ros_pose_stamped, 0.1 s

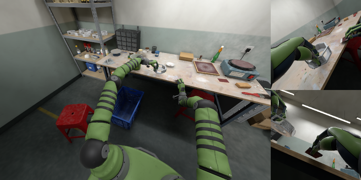R 935 -104 27, 94 28 -17, 16 5 99, 2, tips 19 33 146, 24 50 144, 6 50 144. L 946 167 107, 34 -28 -90, -69 58 -44, 3, tips 18 -32 146, 24 -50 145, 6 -51 143. Camera 50 32 664, 65 27 -71, 39 -92 0
right_pose: {position: {x: 0.9354, y: -0.1045, z: 0.0273}, orientation: {x: 0.456, y: 0.614, z: 0.517, w: 0.385}}
right_gripper: {position: 0.0022}
right_thumb: {thumb_x: 0.0192, thumb_y: 0.0327, thumb_z: 0.1461}
right_index: {index_x: 0.0235, index_y: 0.0500, index_z: 0.1445}
right_middle: {middle_x: 0.0058, middle_y: 0.0498, middle_z: 0.1440}
left_pose: {position: {x: 0.9459, y: 0.1666, z: 0.1065}, orientation: {x: -0.412, y: 0.883, z: -0.204, w: 0.096}}
left_gripper: {position: 0.0034}
left_thumb: {thumb_x: 0.0176, thumb_y: -0.0319, thumb_z: 0.1461}
left_index: {index_x: 0.0244, index_y: -0.0500, index_z: 0.1448}
left_middle: {middle_x: 0.0057, middle_y: -0.0507, middle_z: 0.1433}

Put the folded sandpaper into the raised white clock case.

right_pose: {position: {x: 0.9393, y: -0.0858, z: 0.0715}, orientation: {x: 0.440, y: 0.652, z: 0.506, w: 0.353}}
right_gripper: {position: 0.0000}
right_thumb: {thumb_x: 0.0192, thumb_y: 0.0332, thumb_z: 0.1458}
right_index: {index_x: 0.0226, index_y: 0.0485, index_z: 0.1438}
right_middle: {middle_x: 0.0058, middle_y: 0.0490, middle_z: 0.1440}
left_pose: {position: {x: 0.9445, y: 0.1637, z: 0.1072}, orientation: {x: -0.412, y: 0.883, z: -0.205, w: 0.097}}
left_gripper: {position: 0.0000}
left_thumb: {thumb_x: 0.0186, thumb_y: -0.0420, thumb_z: 0.1451}
left_index: {index_x: 0.0222, index_y: -0.0414, index_z: 0.1412}
left_middle: {middle_x: 0.0055, middle_y: -0.0449, middle_z: 0.1401}
